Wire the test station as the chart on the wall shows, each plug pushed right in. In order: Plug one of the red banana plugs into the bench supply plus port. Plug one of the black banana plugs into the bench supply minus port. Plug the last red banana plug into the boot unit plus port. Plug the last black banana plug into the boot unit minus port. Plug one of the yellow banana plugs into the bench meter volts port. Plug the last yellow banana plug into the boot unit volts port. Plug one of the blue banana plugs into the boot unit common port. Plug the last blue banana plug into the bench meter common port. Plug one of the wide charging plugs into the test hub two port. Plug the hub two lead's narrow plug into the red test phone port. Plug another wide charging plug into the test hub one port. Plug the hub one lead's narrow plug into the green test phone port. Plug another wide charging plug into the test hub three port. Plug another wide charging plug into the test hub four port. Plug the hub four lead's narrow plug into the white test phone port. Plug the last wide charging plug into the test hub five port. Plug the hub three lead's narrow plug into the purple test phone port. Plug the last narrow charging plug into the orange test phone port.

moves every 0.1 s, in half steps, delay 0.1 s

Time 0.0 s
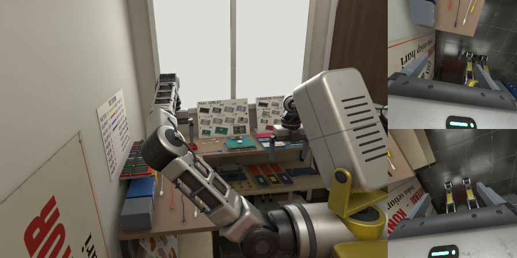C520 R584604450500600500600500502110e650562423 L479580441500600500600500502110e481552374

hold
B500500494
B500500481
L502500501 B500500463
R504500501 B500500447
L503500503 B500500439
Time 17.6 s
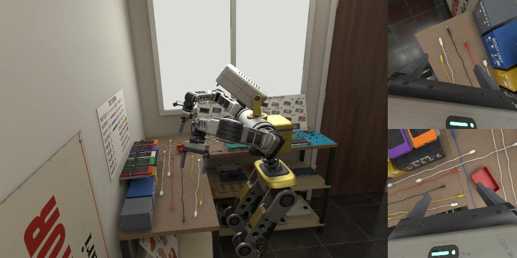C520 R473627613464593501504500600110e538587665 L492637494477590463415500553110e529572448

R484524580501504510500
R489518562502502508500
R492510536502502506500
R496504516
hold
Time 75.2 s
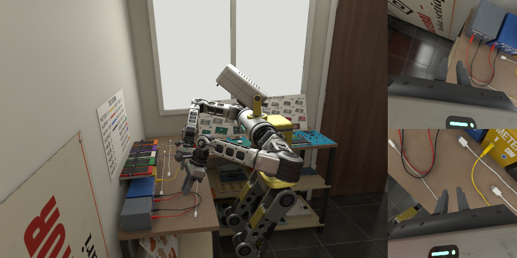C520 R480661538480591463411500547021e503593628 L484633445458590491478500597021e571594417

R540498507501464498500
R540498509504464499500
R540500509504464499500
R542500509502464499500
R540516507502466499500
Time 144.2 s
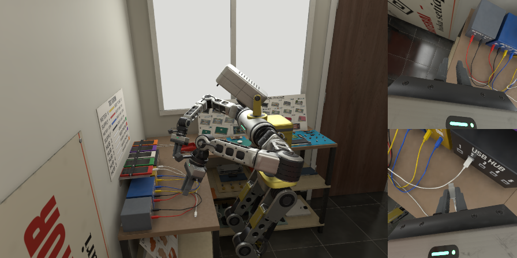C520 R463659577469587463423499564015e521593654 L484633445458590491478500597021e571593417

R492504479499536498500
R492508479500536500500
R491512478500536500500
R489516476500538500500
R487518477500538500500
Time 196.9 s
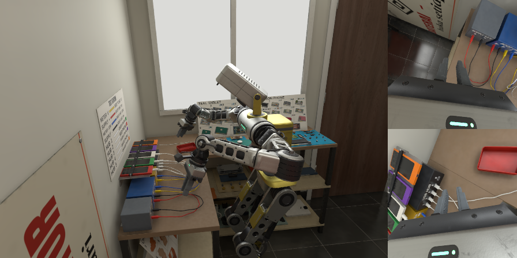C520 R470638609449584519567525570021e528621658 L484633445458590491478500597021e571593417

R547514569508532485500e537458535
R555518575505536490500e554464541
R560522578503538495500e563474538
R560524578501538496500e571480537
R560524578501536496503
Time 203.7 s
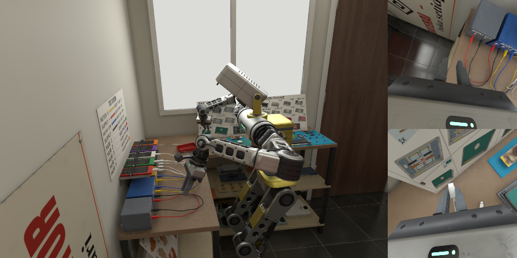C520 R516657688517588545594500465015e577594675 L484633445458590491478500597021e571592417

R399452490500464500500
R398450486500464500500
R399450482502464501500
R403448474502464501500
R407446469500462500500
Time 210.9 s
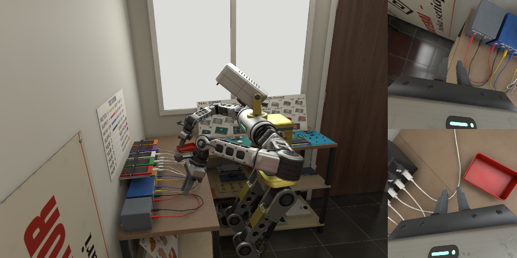C520 R471662623461590521549501587021e538610667 L484633445458590491478500597021e571592417

R566498547499538496500
R565498550499538498500
R564500548499538496500
R566500547497538497500
R566498547497538497500
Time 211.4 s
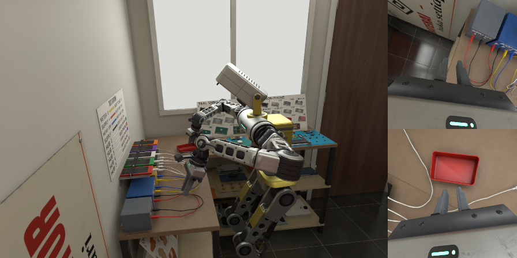C520 R489662636473591531576500565021e552607672 L484633445458590491478500597021e571592417

R566498547498538499500
R566500547498538499500
R566500547497538497500e567486508
R566498547497538497500e568488503
R565498545498538499500e570486498
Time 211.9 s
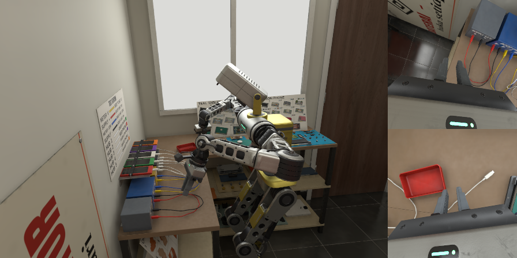C520 R507662649487593535594500535021e569602675 L484633445458590491478500597021e571593417

R565498545498538499500e572486496
R563500544498538499500
R557502539496538499500
R547506532498538499500
R534510523500538500500
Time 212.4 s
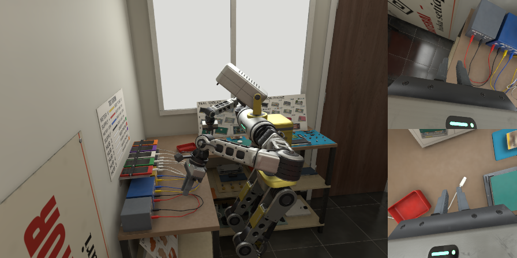C520 R524661661500594535600500500021e587598674 L484633445458590491478500597021e571592417

R523518514500538500500
R512522507500538500500
R504524501500538500500
R504524499500538500500
R504524499500536500500
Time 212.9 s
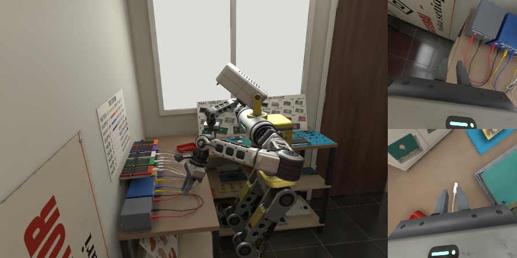C520 R529666664512594532594500465021e587598674 L484633445458590491478500597021e571593417

R502524499500534500500
R501520498500528500500
R501514498500522500500
hold
R500502500
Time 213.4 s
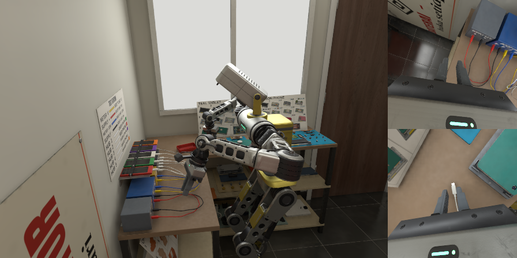C520 R530672664520594527580500440021e583599674 L484633445458590491478500597021e571593417

R501500502500500500500
hold
R500504500
R502518499500502500500
R504532499500504500500
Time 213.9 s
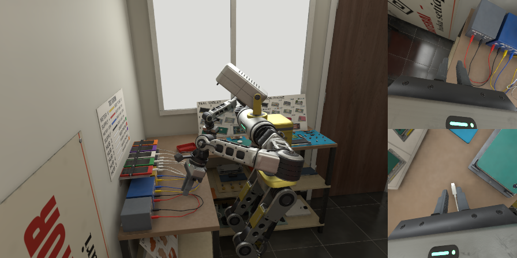C520 R530672664521594527579500438021e582599674 L484633445458590491478500597021e571593417

R501536498
R499532498
R500520500
hold
R500500500
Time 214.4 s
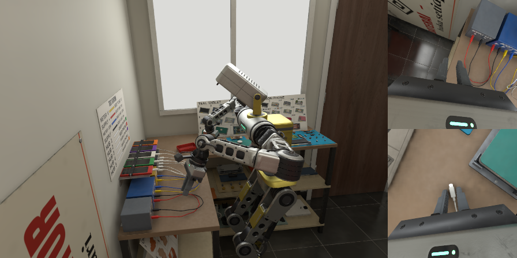C520 R530680664521594527578500437021e579599675 L484633445458590491478500597021e571593417

R500498500500500500479
hold
R500500500
hold
hold
hold
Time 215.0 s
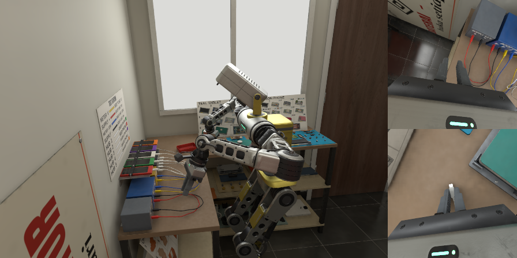C520 R530680664521594527578500437011e579599675 L484633445458590491478500597021e571593417

R500478500500496500500
R498460501500492500500e520502498
R498460501500482500500
R498472501500470500500
R499478502500464500500
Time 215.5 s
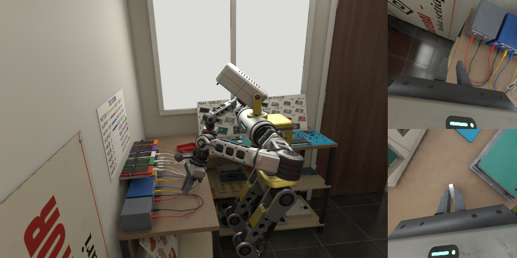C520 R530673664518594529584500445011e583599674 L484633445458590491478500597021e571592417

R496478501500464500500
R496478501500464500500
R496478501500462500500
R493476498500462500500
R485470490500464500500
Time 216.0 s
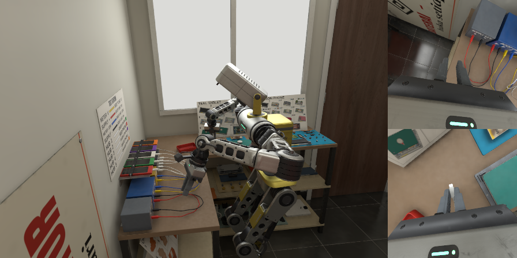C520 R529667664508594533597500477011e589597673 L484633445458590491478500597021e571592417

R465458475500464500500
R446446459500464500500
R433442449499466498500
R429442444499466498500
R429444442500464500500
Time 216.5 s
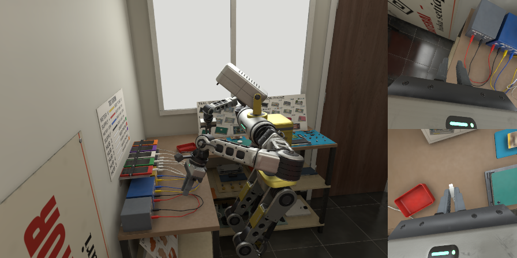C520 R517654654497594534599500510011e581599675 L484633445458590491478500597021e571592417

R430448439500464500500
R430452439500464500500
R432458439500462500500
R436464438501462502500
R438470437501464502500
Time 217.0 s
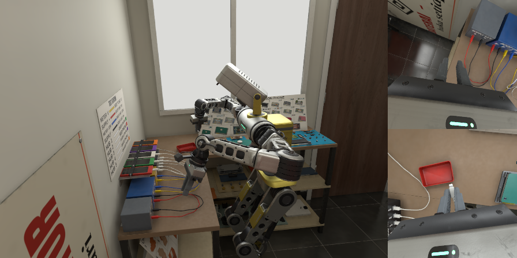C520 R498641638486594531590500543011e556603674 L484633445458590491478500597021e571592417

R440476438500464500500e426496474 Le500502500
R442480438500462500500
R446484437500462500500
R448490436498462501500
R450496435499464502500
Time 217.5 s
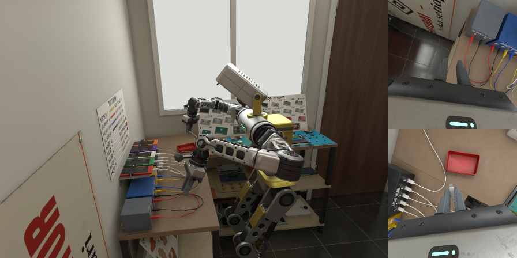C520 R483635621476594524570499571011e536603666 L484633445458590491478500597021e571593417

R452500437501464502500
R454506436500462500500
R458510435498462501500
R458512435498464501500
R459512437500464500500
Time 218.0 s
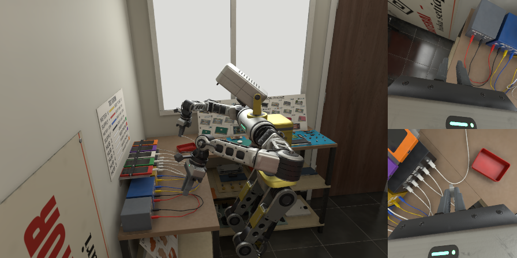C520 R471636603469594514542500591011e523604657 L484633445458590491478500597021e571593417

R459512437500462500500
R460512435499462502500
R458514435499462502500e468500461
R452514437500464500500
R441510442500470500500
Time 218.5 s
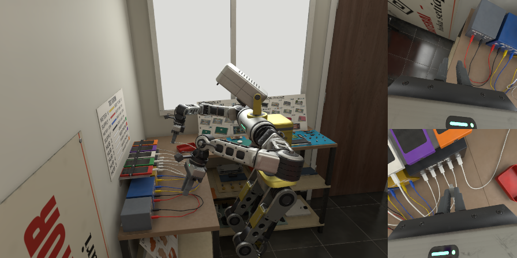C520 R459640586466594503508500600011e513605647 L484633445458590491478500597021e571593417

R434510453498476501500
R435508471499484502500
R447506489
R470504496
R489502499500500500500
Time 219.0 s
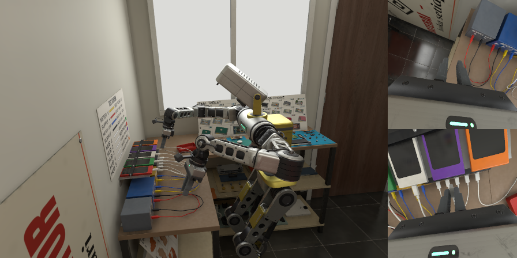C520 R444642577466594497493500600011e506606635 L484633445458590491478500597021e571593417

hold
R501498502
hold
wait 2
R500498500
hold
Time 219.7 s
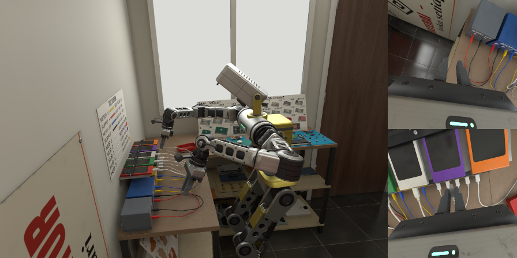C520 R444642577466594497492500600011e505606635 L484633445458590491478500597021e571593417

hold
hold
R494500500
R489502499
R487502498
R487500498
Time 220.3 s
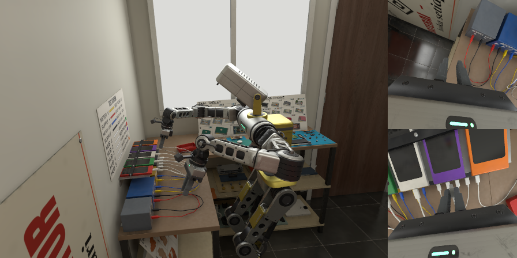C520 R442642577466594497492500600011e505606634 L484633445458590491478500597021e571593417

R485500500
R483500499
R479500500
R477500499
R479500500
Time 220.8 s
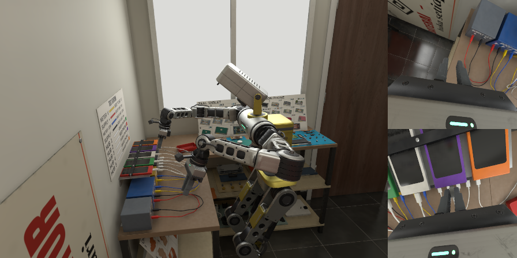C520 R440642577468595498492500600011e504606631 L484633445458590491478500597021e571593417

R485500500
R494500500
R501500502
R502500501
hold
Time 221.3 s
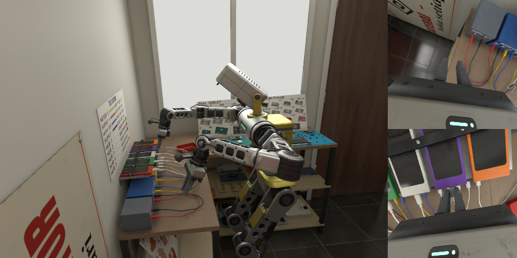C520 R439642577467594498492500600011e504606631 L484633445458590491478500597021e571593417

hold
R502500501500500500512
hold
hold
hold
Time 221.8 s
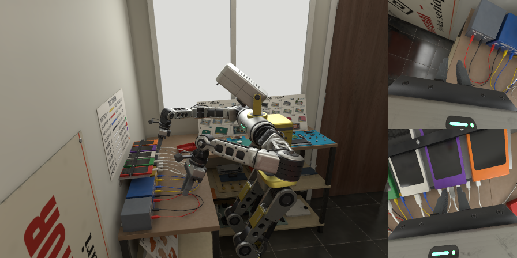C520 R439642577466594497492500600023e504606632 L484633445458590491478500597021e571593417

R502496499
R515480500
R525462507501502502497e508480519
R511456538500510506500e518476534
R492460571499518511500
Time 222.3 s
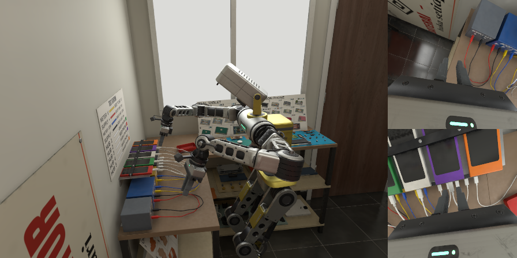C520 R443637578464593498493500600020e505604634 L484633445458590491478500597021e571593417

R473472593500524513500
R463480601500526515500
R460486605503526516500
R460490605503526516497
R460494605503526516500
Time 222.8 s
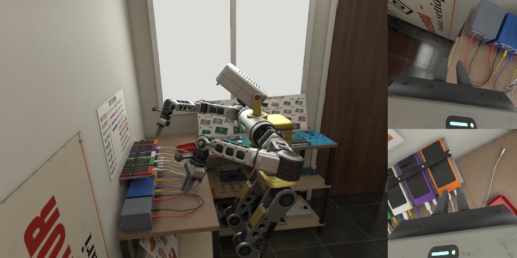C520 R435630604453588508516500599019e512602645 L484633445458590491478500597021e571593417

R460496605505528517500e519496523
R460498605507528517500
R460500605507526517500
R460510605506526515500
R461516603506526515500
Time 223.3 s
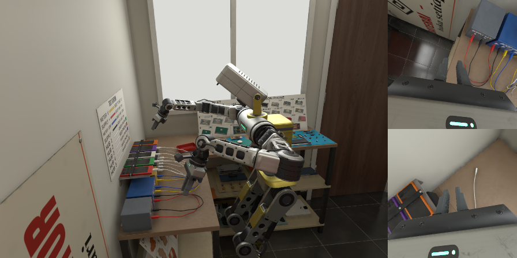C520 R424630633445580524540500592017e517603651 L484633445458590491478500597021e571593417

R462528599508526514500
R465540594508526514500
R466556585508522512500e493516492
R470572575507520510500
R475582564507516510500
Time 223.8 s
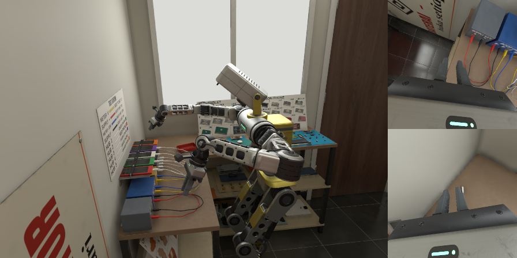C520 R414641658443571542560500580017e516607650 L484633445458590491478500597021e571593417

R480592552507514508500
R483596541506510507500
R488594529504508505500
R492580515
R497562503500502500500
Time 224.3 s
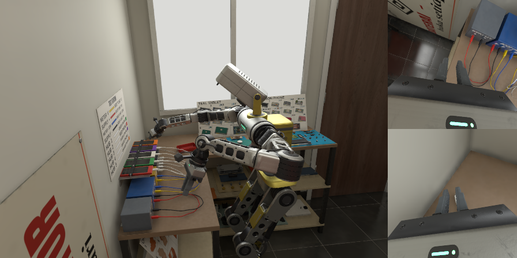C520 R410665670444565551568500573017e512617643 L484633445458590491478500597021e571593417

R499534498
R499512498
hold
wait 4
R499500498
hold
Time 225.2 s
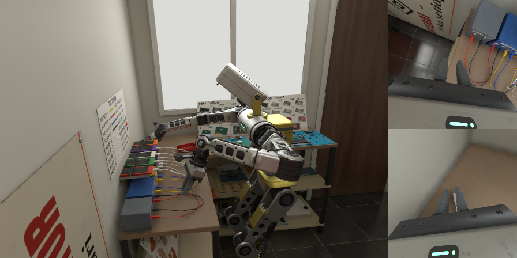C520 R409671670445566551568500573017e510621639 L484633445458590491478500597021e571593417

hold
hold
R502508499497500497500
R504514499493500492500
R505522496488500487500
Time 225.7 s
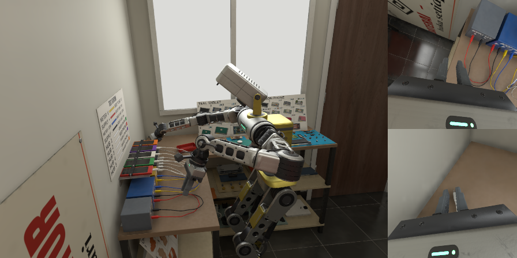C520 R410672670446567550568500573017e510621639 L484633445458590491478500597021e571593417

R505526496487500485500
R503530497491498490500
R502528499
R501518502
R500506500
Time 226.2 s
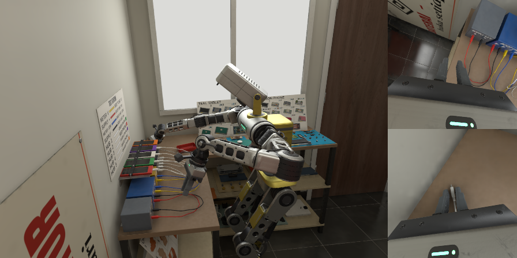C520 R411679670452575545568500574017e506622632 L484633445458590491478500597021e571593417

hold
R501500502500502500483
hold
R499500498500500500500
hold
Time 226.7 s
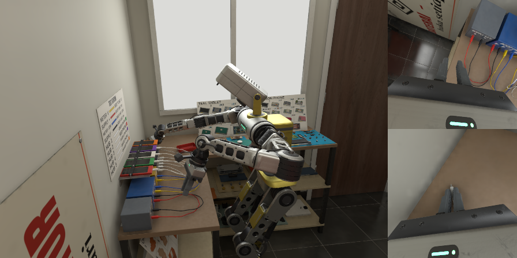C520 R410679669452575545568500573007e506622630 L484633445458590491478500597021e571593417

hold
hold
R506478500
R516454499498498501500
R527442494495496504500e552472591
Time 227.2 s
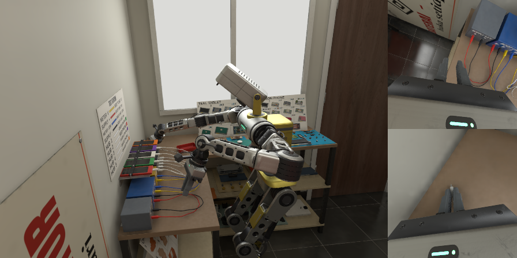C520 R411676669452575545568500573007e507622633 L484633445458590491478500597021e571593417

R535442484490494509500
R541444476485490513500
R545448468480486516500
R549454461474484518500
R550456456472482519500
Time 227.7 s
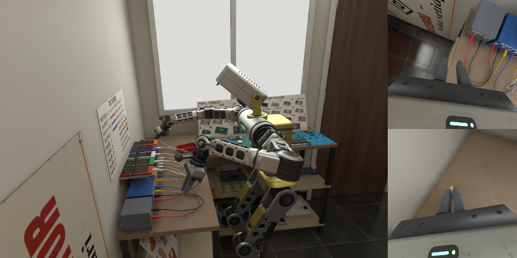C520 R422661664440574531560517578007e524616656 L484633445458590491478500597021e571593417

R549456454470482519500
R547458455470482517500
R545460455470482517500
R542462452470480517500
R540466453469480515500
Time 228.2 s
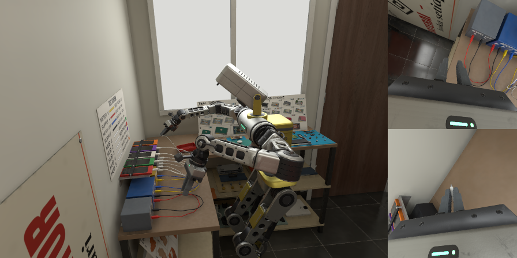C520 R434650652425566501542546578007e543611669 L484633445458590491478500597021e571593417

R536468452468482513500
R533472451467482514500
R533476449467482514500
R531478449468482511500
R529482448467482510500
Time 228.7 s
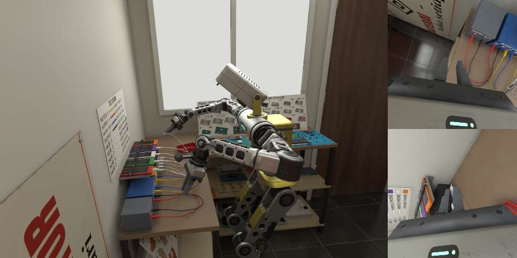C520 R444643639420552471523572566007e556607674 L484633445458590491478500597021e571593417

R522486448469482509500
R518490449469482507500
R516492454471484507500
R510496464478490504500
R505498474487492504500
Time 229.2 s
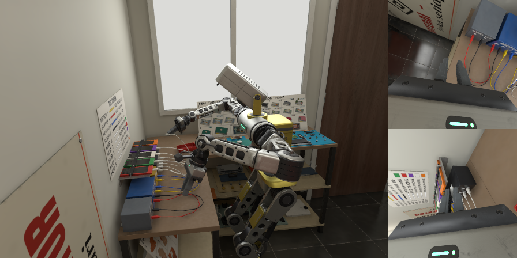C520 R450640626423536447509588546007e560605674 L484633445458590491478500597021e571593417

R503500480490494503500
R501500483490494501500
R503500480490494501500
R503500480490494501500
R502502479490494501500e498520499 Le499500498
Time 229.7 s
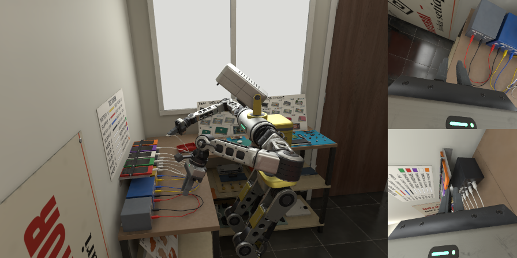C520 R450640620426529440505592538007e559607674 L484633445458590491478500597021e571593417

R503502476486494502500e497532497
R505504474484492501500e501542496
R504502472482492503500e500548494
R504506470480490502500e500552492
R504502455475488501500e491566484
